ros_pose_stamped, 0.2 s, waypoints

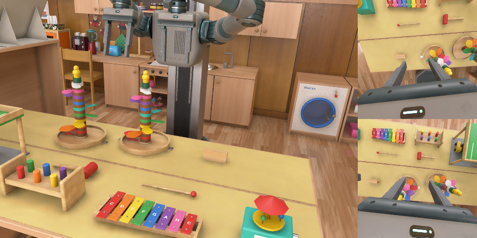R 704 23 429, 26 2 -97, 7 -100 0, 80. L 674 262 426, 0 0 -100, 18 -98 0, 76. Base. Camera 1710 724 639, -86 -36 -37, -40 91 4
right_pose: {position: {x: 0.7042, y: 0.0231, z: 0.4287}, orientation: {x: -0.991, y: -0.033, z: -0.132, w: 0.004}}
right_gripper: {position: 0.0802}
left_pose: {position: {x: 0.6741, y: 0.2620, z: 0.4263}, orientation: {x: 0.996, y: 0.092, z: 0.001, w: 0.000}}
left_gripper: {position: 0.0762}
base: {forward: 0.0000, left: 0.0000, turn_left: 0.000}

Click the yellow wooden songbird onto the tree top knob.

finished: true
